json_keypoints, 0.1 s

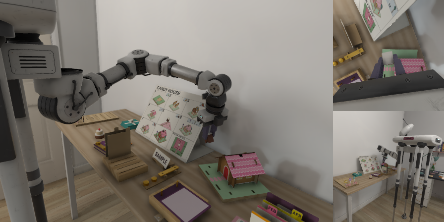R 744 -130 985, 15 26 -95, 99 -6 14, 27. Base. Camera 206 -673 1301, 50 82 -29, 86 -51 4
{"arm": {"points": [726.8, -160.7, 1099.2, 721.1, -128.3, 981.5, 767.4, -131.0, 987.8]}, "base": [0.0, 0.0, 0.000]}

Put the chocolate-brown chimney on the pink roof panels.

{"arm": {"points": [750.4, -219.2, 1099.5, 758.5, -172.0, 989.0, 778.7, -174.8, 991.2]}, "base": [0.0, 0.2, 0.000]}
